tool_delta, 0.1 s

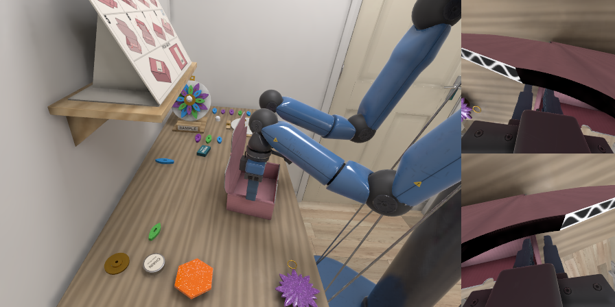R 154 484 776, 3 99 10, 24 -11 96, 21. L 98 484 559, -3 99 -10, 24 10 97, 20. Base. Camera 576, 4 53 85, 100 -7 0

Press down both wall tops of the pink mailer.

R499505511498499500500 L499495511502500500499 B500500500
